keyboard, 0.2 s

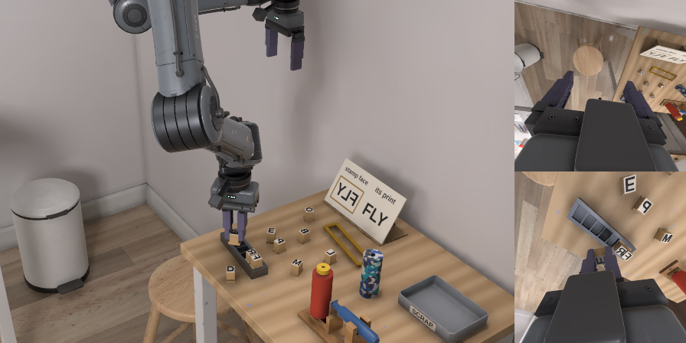R -36 912 1269, 1 100 0, 98 -1 -22, 19. L 74 668 1672, 0 100 0, 55 0 -83, 94. Base. Camera 1789, 1 51 86, 100 -1 0

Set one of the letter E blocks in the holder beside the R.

R> d12 s1 q20 x6
